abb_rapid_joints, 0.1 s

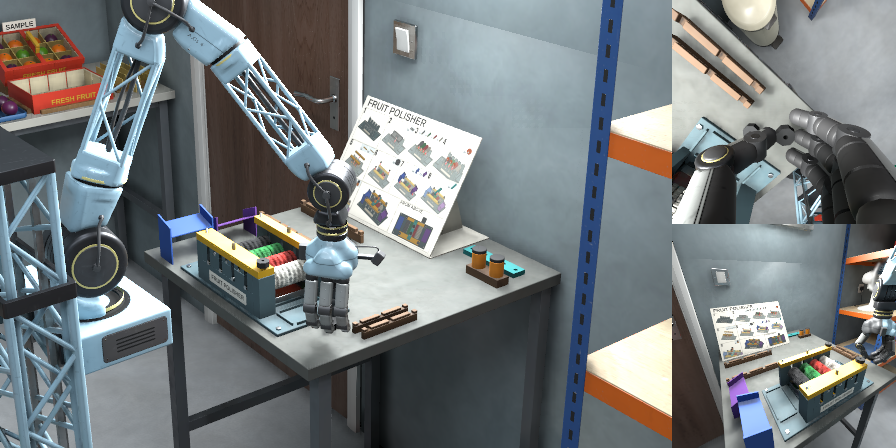R joints 8 16 -32 129 14 38 92, 438 -285 62, 0 0 -100, -79 -61 0, 21, tips 0 -21 175, 30 15 176, 0 23 179, -30 14 177. Torso joints 387. Base. Camera -761 -1801 1104, 57 72 -40, 78 -62 0
MoveAbsJ [8.0,16.2,-32.5,129.0,14.1,38.3,91.7], vmax, fine, tool0;
g_MoveTo 21.3;
Set_thumb [0.0,-21.4,174.8];
Set_index [30.3,15.2,176.4];
Set_middle [0.0,23.3,178.9];
Set_ring [-30.3,14.3,176.8];
Set_torso [386.7];
Set_base [0.0,0.0,0.0];

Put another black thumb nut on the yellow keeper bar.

MoveAbsJ [8.2,14.5,-32.0,128.5,11.9,40.1,87.7], vmax, fine, tool0;
g_MoveTo 6.3;
Set_thumb [0.0,-15.3,172.8];
Set_index [30.3,15.0,176.1];
Set_middle [0.0,12.5,175.8];
Set_ring [-30.3,15.0,176.9];
